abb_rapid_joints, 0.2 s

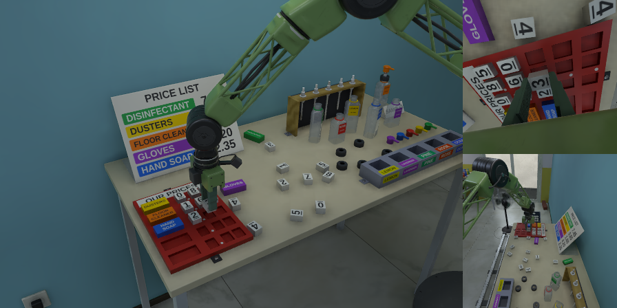R joints -11 54 84 0 42 -26, 968 175 866, 0 0 -100, -60 80 0, 32. Torso joints 676. Base. Camera 787 985 1540, 12 -84 -52, -99 -13 -2
MoveAbsJ [-10.9,54.2,84.4,0.0,41.6,-25.9], vmax, fine, tool0;
g_MoveTo 32.5;
Set_torso [675.5];
Set_base [0.0,0.0,0.0];

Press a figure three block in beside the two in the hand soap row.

MoveAbsJ [-10.9,54.8,84.5,0.0,40.7,-25.8], vmax, fine, tool0;
g_MoveTo 1.2;
